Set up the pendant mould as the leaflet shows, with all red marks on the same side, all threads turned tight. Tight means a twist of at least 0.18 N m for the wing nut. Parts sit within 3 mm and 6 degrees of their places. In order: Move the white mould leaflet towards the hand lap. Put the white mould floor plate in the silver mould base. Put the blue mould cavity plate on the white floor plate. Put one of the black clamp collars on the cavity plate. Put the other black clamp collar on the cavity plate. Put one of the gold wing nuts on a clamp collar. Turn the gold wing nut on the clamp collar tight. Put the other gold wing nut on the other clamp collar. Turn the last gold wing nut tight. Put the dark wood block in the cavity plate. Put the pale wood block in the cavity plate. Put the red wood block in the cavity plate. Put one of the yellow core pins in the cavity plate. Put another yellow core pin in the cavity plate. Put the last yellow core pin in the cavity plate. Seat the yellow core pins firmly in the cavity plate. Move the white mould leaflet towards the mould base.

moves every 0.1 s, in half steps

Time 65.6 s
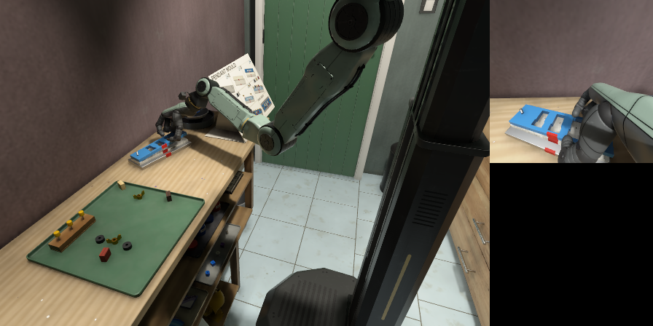C532 R418631506468584457423503564021t520524633i525574625m508554575r486552567e520604455

Rt503521490i502488495
R496496506t503517491i500496501
R496504499t501508495i500495501
Rt499487505i498506507m500498514r500496513
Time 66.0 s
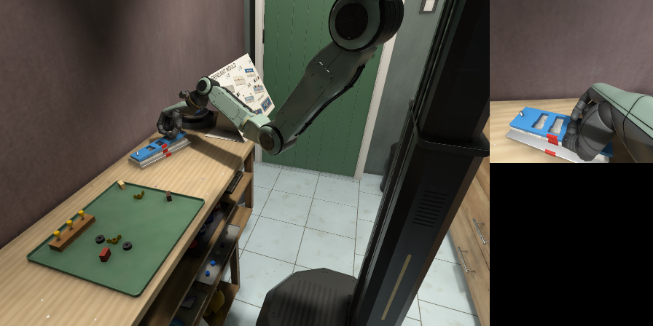C532 R417630507467584457424503564000t523545623i526566625m508554576r486552568e521604455

Rt499488506i499504506
Rt499494504i499500504r500498510
hold
Rt500505500i501495500
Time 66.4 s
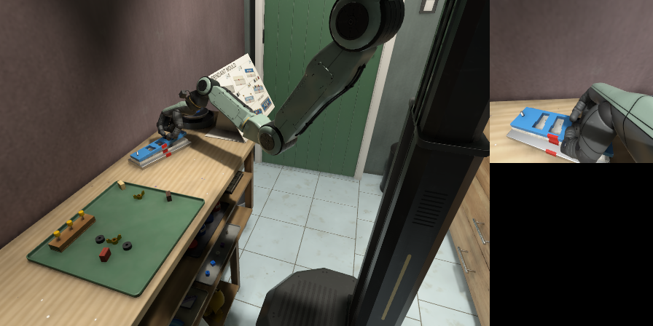C532 R417630506467584457424503564004t522537629i524568630m508552589r487548580e521604455

Rt500505500i501495500
Rt500505500i500495500
Rt500504500
Rt500505500i500498500
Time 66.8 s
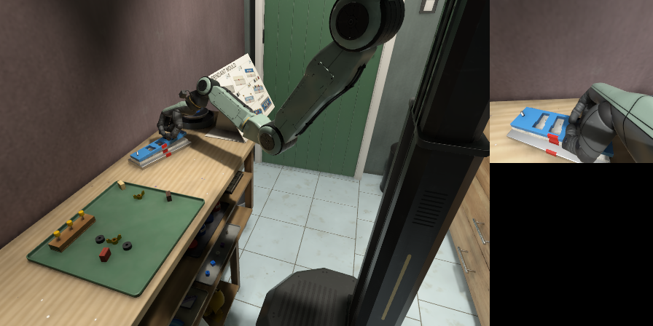C532 R417630506467584457424503564000t522542629i525563631m508552589r487548580e521604455

R500498500502500499500t500501500i499507500
R499494498509498495500t500497500i499511500
R499490498516498491500t500492500i499513500
R499492498518498490500t500489501i499511500
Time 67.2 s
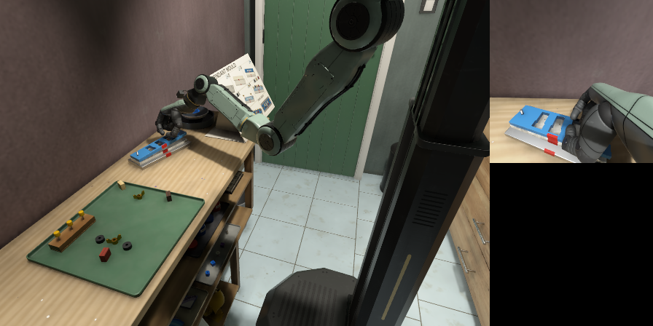C532 R417629506471588463423501564006t522538629i524575631m508552589r487548580e520604454

R499496498516498491500t500489502i498511500
R499498498511498494500t500489501i498511500
Rt499490501i498511501
Rt498489505i498510506
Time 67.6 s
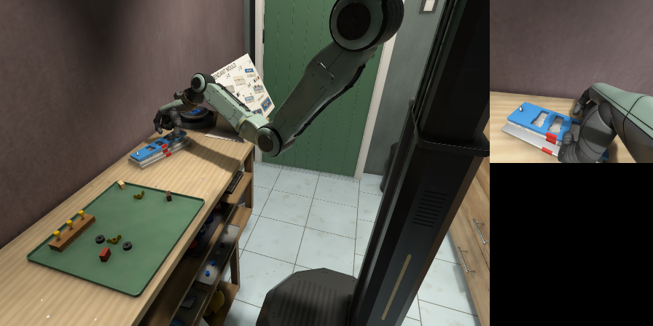C532 R417628506474591469422500563027t522525631i522589631m508552589r487548580e519604453

hold
hold
hold
hold
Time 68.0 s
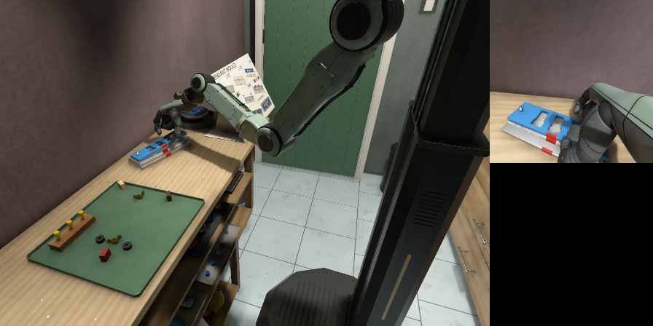C532 R417628506474591469422500563036t520518635i520594637m508552589r487548580e519604453

R501502502
hold
R500500500
hold
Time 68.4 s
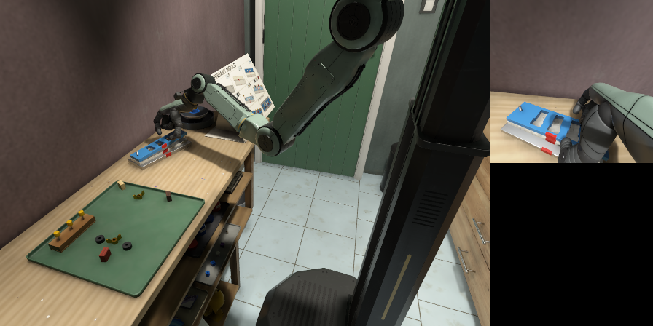C532 R417629507474591469422500563035t520519635i520594637m508552589r487548580e519604453

hold
hold
hold
hold
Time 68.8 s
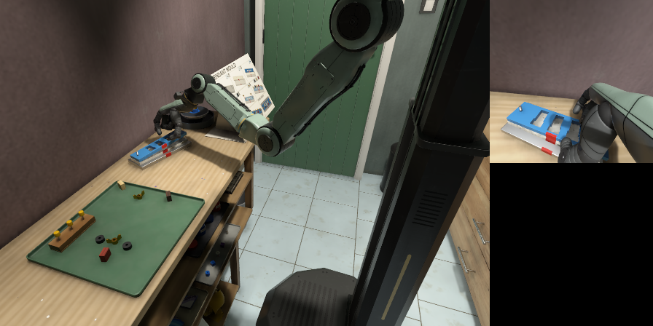C532 R417629507474591469422500563035t520519635i520594637m508552589r487548580e519604453

R500506500
R499512498
R499514498
R500510500t500501499i500499500
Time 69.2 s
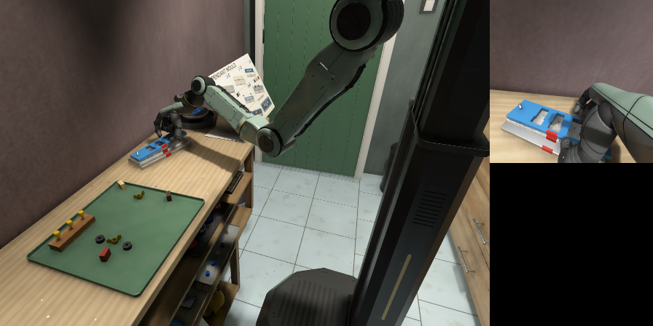C532 R417631506474591468422500563035t520519635i520594637m508552589r487548580e519604453

R500506500t500501498i500499498
R502504499
Ri500500499
R500500500
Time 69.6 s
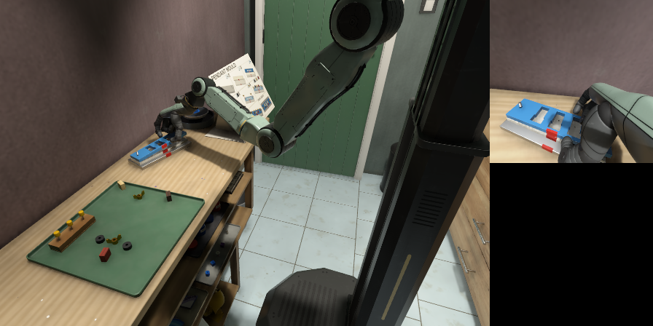C532 R418632506474591469422500563034t520520633i521593635m508552589r487548580e519605452

Rt501501498i501498497
Rt502505495i501495495
hold
Rt501504497i501496498
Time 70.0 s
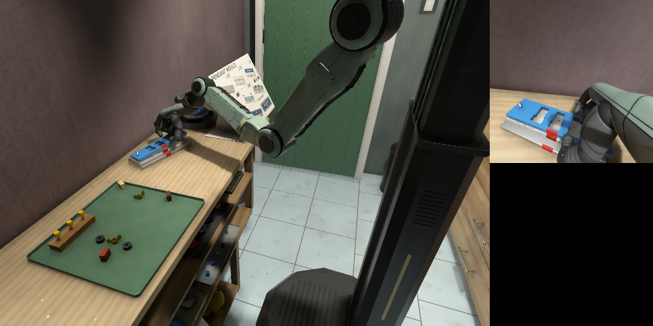C532 R418632506474591468422500563030t522523630i522590631m508552589r487548580e519605452

Rt499502502i500497500r500500499
Rt500509500i502490498m500500497r500500497
Rt500516498i502484495m500500496r500500496
Rt501519495i503482493
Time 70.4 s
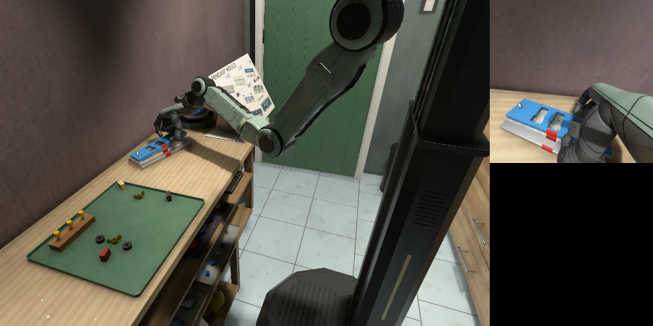C532 R418632506474591468422500563030t522522632i522589631m508552586r487548577e519605453

Rm500500496r500500496
Rm500500496
Rm500500496r500500497
Rm500500496r500501497
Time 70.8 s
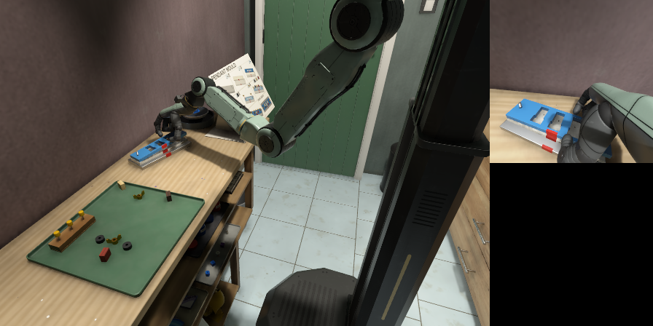C532 R418632506475591468422500563030t522522632i522589631m508552581r487548573e519604453

hold
R500500500498500501500m500500496r500501497
R501500502494500506500
R503498501489500510500m500501498r500501497
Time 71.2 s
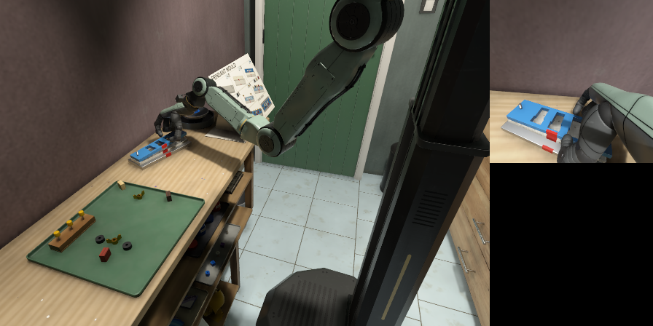C532 R418632506472589465422500563030t522522632i522590631m508552577r487550569e520604453

R503496501490500509500
R503494501494502506500m500502499r500502498
R503496501496502506500
hold
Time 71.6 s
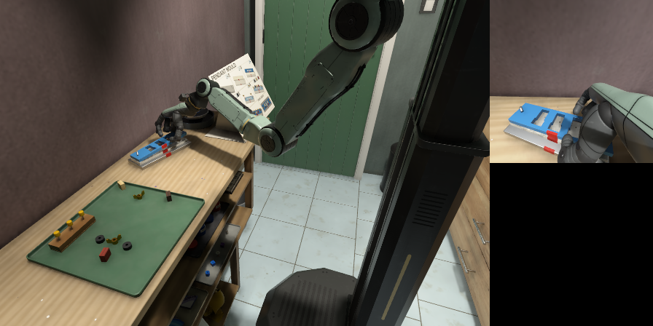C532 R418632506468586461422500563030t521523632i522590632m508554576r486552567e521605454

hold
R501496502498498501500
R501498502498500501500
R502498499
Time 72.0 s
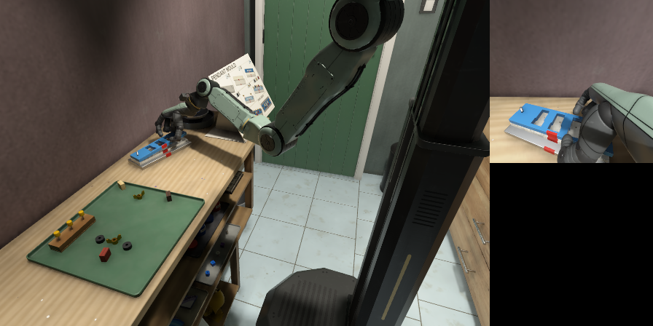C532 R418632506468586460422501563030t521523632i522589632m508554576r486552567e521604454

R502498499
R501498502
R501500502501500502500
hold
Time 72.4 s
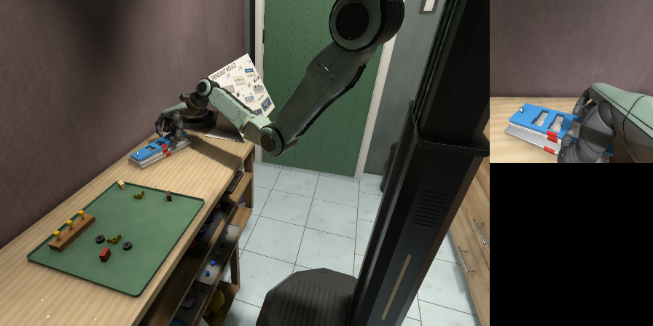C532 R418632506468586460422500563030t521523632i522589632m508554576r486552567e521605454

hold
hold
hold
hold
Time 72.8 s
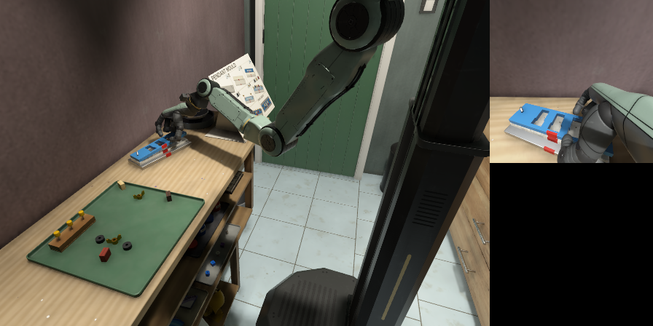C532 R418632506468586460422500563030t521523632i522589632m508554576r486552567e521605454

hold
hold
Rt501515496i502487496
Rt500505499i500495499
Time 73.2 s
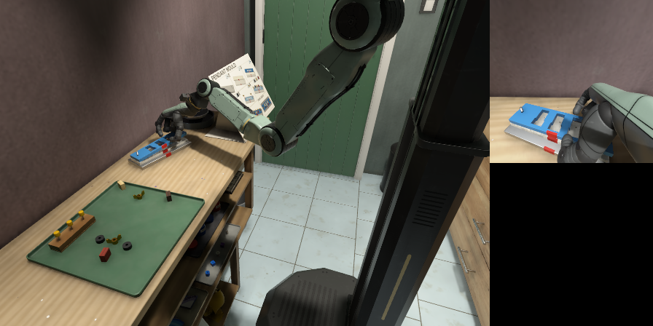C532 R418632506468586460422500563030t522523632i522589632m508554576r486552567e521605454

Rt500500501i500500501
Rt499499502i499501502
R500500500t499499502i500502502
Rt498499502i499502503
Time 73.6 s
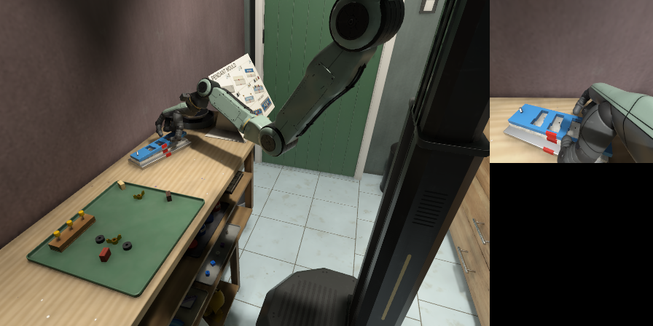C532 R418631507467586460422500563032t521521634i521591634m508554576r487552567e521605454

Rt498499502
Rt498499503i500501502
Rt498499502
Rt498499502
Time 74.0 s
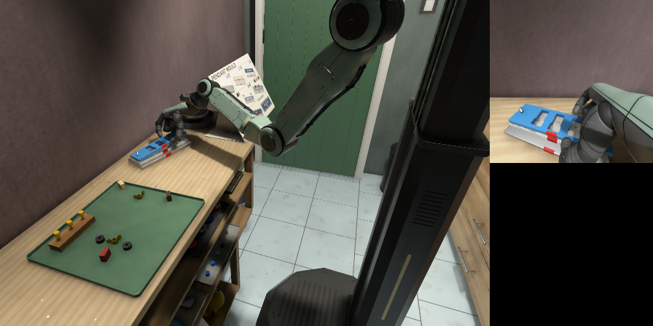C532 R418631507467586460422500563035t519519637i521592636m508554576r487552567e521605454

Rt499500501
Rt501500501
Rt502500500
R499498498
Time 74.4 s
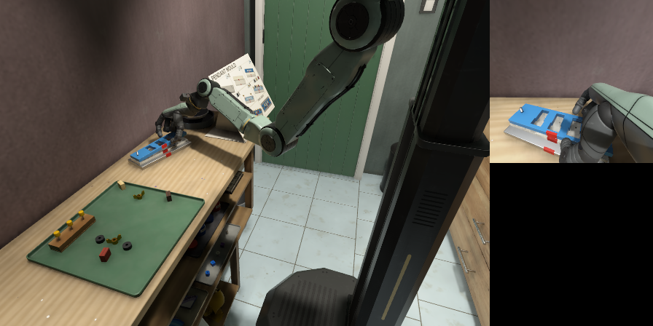C532 R418631507467586460422500563036t519519638i521592636m508554576r487552567e521605454

R493486492t502501499
R483476480503500497500
R469482464506500494500t500500498i499501500m500499506r500498505
R458494449508500493500m500498509r500496508
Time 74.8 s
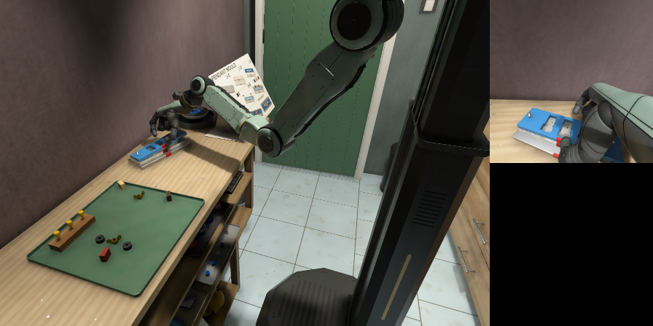C532 R413628501470588463422500563034t520520636i521593636m508554579r487550570e519604453

R453500442510500492500t500499499m500498509r500498509
R454502444512500492500m500500507r500499507
R458506449510500492500i500501500m500500505r500500505
R462510456508500493500t500500499
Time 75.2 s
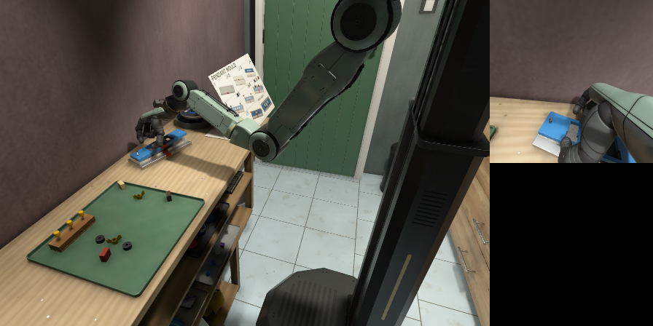C532 R403629489475592470422500563035t521519636i520593636m508552589r487548579e513604447

R476522472t500501498i500500499
R492532488i500499499
R501524497t500500499
hold
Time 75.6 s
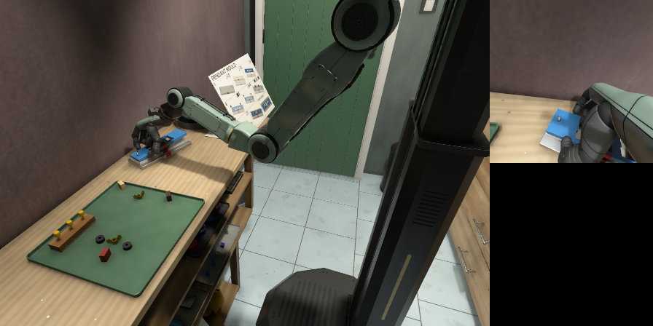C532 R401634486476593471422500563034t521520634i521593636m508552589r487548579e512604444

R500500500
Rt501501497i501498497
Rt501505495i501495495
hold
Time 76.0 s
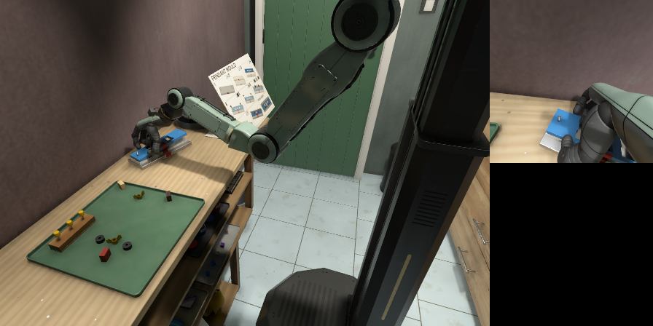C532 R401634486476593471422500563030t522522630i522590632m508552589r487548579e512604444

Ri501496498
Rt499502501i500497500
Rt500509500i502490498m500500497r500500497
Rt500517497i502484495m500500496r500500496
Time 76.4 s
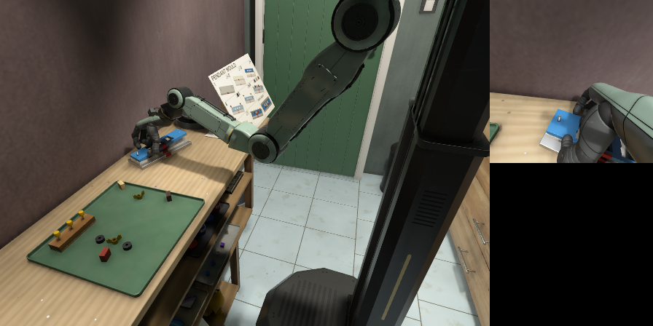C532 R401634486476593471422500563030t522522632i522589632m508552587r487548578e512604444

Rt501520495i503483494
Rt501520494m500500496r500500497
Rm500500496r500500497
Rm500500496r500500497
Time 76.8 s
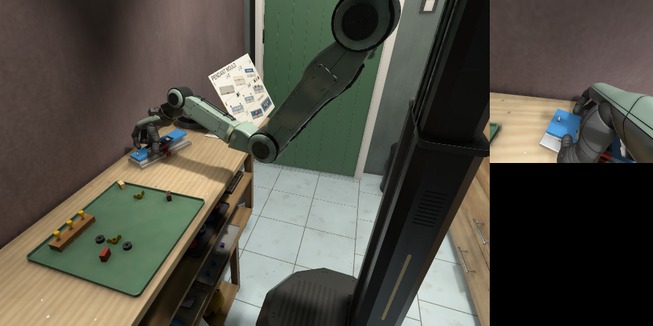C532 R401634486476593471422500563030t522522632i522589632m508552582r487548574e512604444

Rm500500496r500501497
Rm500500496r500501497
hold
R500498500m500501497r500501497
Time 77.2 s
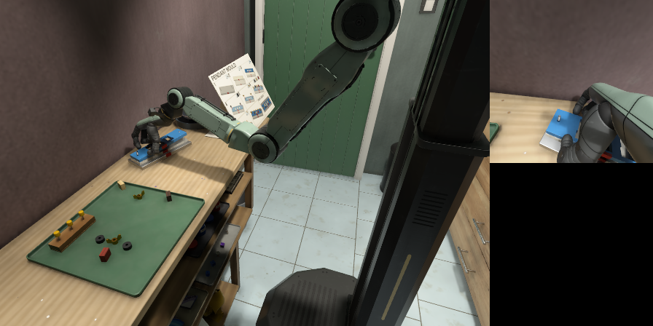C532 R401634486476593471422500563030t522522632i522589632m508553578r487549570e512604444

R500496500
R500492500
R500490500m500501499r500502499
R498486501
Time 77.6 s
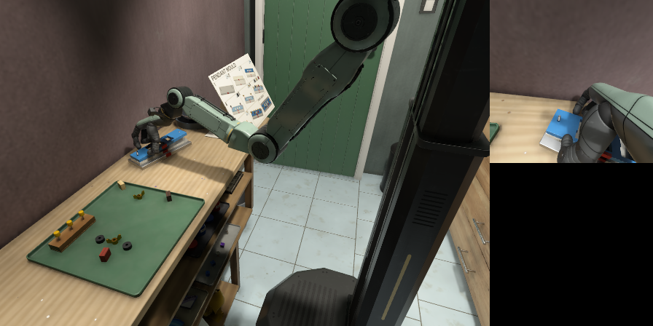C532 R401634486477593470423501563030t521522632i522589632m508554576r487551568e512604444

hold
R501486502
hold
hold
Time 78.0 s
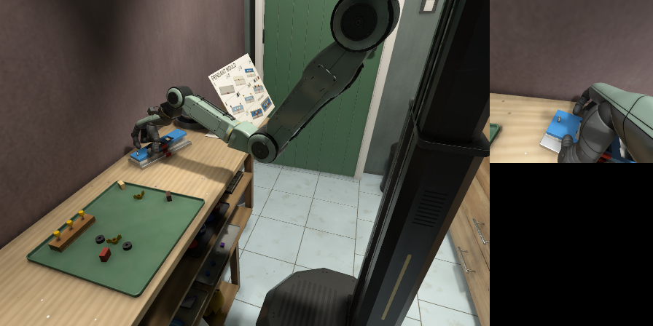C532 R401633486476593470423500563030t521522633i522589632m508554576r487552568e512604444

hold
hold
R501496502
R501500502
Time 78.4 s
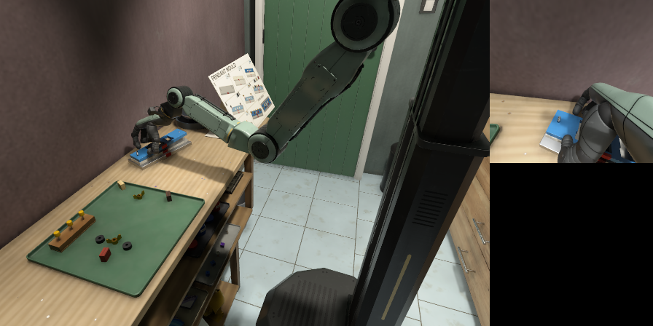C532 R401633486476593471422500563030t521522633i522589632m508554576r487552568e512604444

R500502500
R500504500t502515495i502487496
Rt500505499i500496499
Rt500500501i500500501
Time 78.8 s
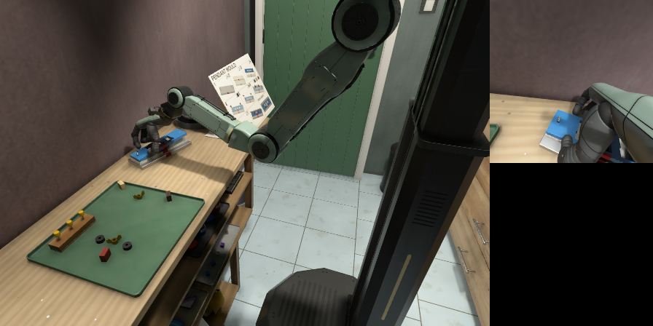C532 R401633486476592471422500563031t521522633i522588632m508554576r487552568e512604444

Rt499499502i499501502
Ri499502503
Rt499499503i500502503
Rt498499502i500502503m500499502r500499502
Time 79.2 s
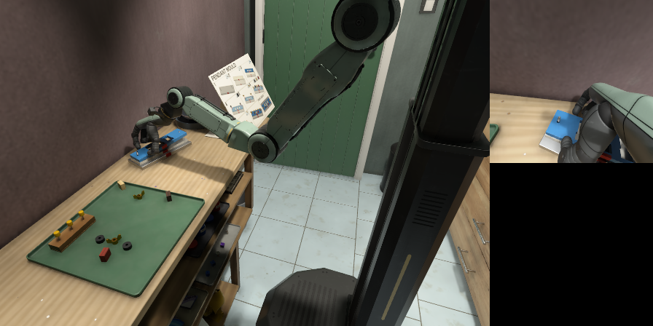C532 R401634487476593471422500563033t520520635i522591636m508554576r487552568e512604444

hold
Rt498500501
hold
Rt500500501
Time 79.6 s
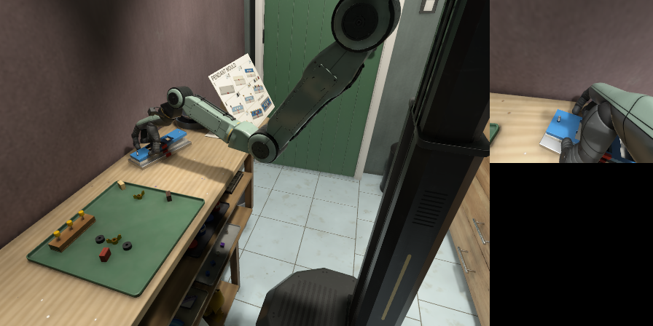C532 R401634486476593471422500563034t518519637i521592637m508553578r487551570e512604444

R500498500t501500500
R493488492502500499500
R484480482t502500499
R475488470503500497500t501500499m500500503r500499502
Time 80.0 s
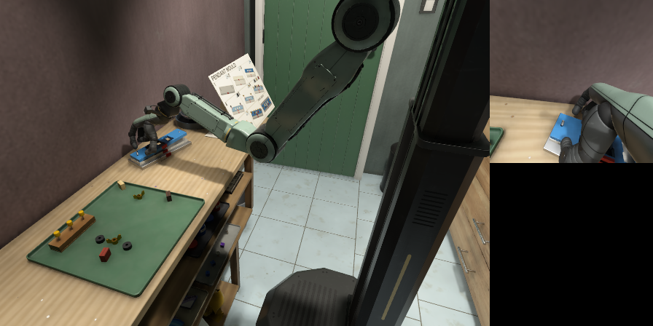C532 R399631484477593472423500563034t520519636i521592637m508553578r487551570e511604444

R471502463505500496500t501500497i499501498m500499512r500497510
R478516471503500497500t500502499i499499499m500499511
R489524487t500500498i499501498
R497518497t500500499
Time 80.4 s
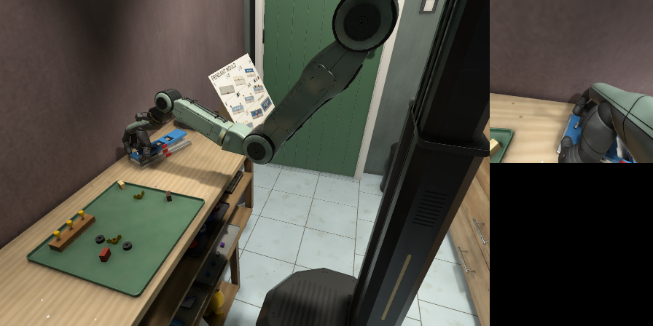C532 R395635479479594473422500563033t520520634i521592635m508552589r487548579e508603441

hold
hold
Ri501498497
Ri501495495
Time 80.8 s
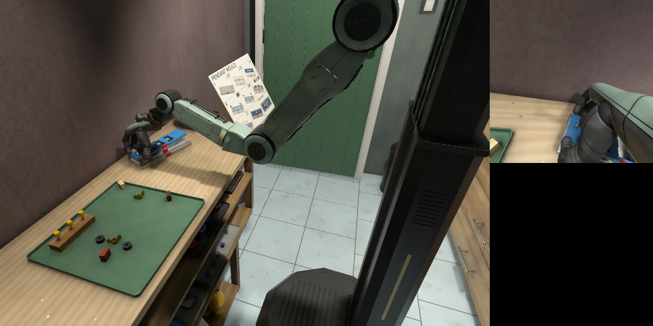C532 R395635479478594473423500563033t521520634i521591633m508552589r487548579e508603441

Ri501495496
Ri501496498
Rt500503499
Rt501506499i501495499m500500498r500500498
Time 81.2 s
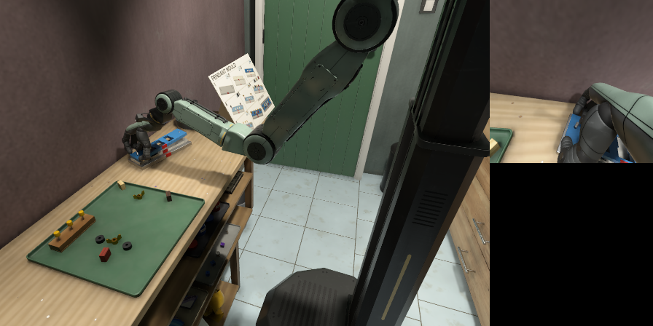C532 R395635479478594473423500563031t521520633i522588630m508552589r487548579e508603441

Rt501507498m500500497r500501497
Ri501494498m500500496r500500497
Rt500506498i501493498m500500497r500501497
Rt500507498i501492498m500500497
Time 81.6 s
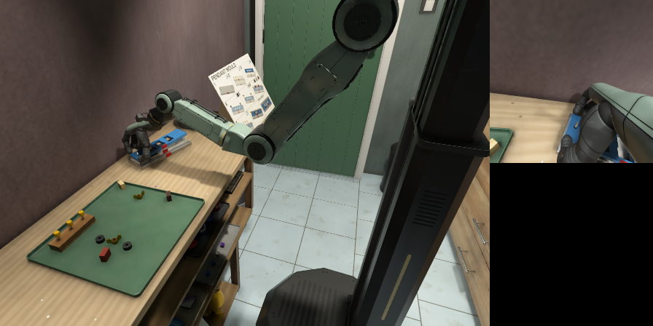C532 R395635479479594473423500563030t522521633i522588631m508552585r487549575e508603441

Rr500501498
Rt500508498i501491497m500500498r500500498
R500498500
R500496500t500510498i501490497m500500499
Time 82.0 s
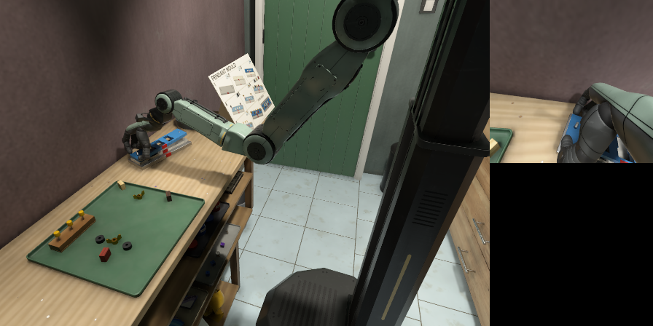C532 R395635479479594473423500563030t521521633i522588631m508552582r487549573e508603441

R500494500500498500500
R500492500t500511497i502489496m500500498r500501499
R500490500
R500488500501504502500t500513496i502487495m500501498r500501498
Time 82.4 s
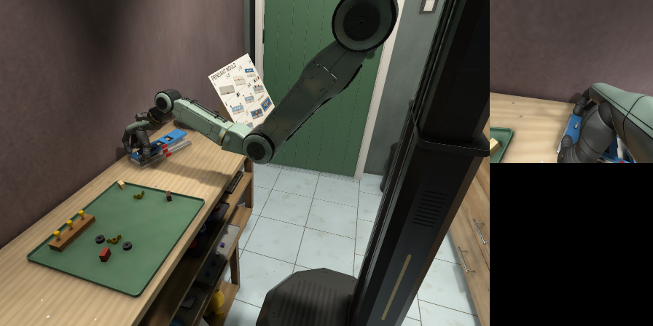C532 R395635479479594473422501563030t521521633i522588631m508552581r487550572e508603442

R500488500501502502500
R500488500500496500500t502514496i502486495
R500488500500498500500
R501490502500504500500t502515493i502489496m500500499r500500499
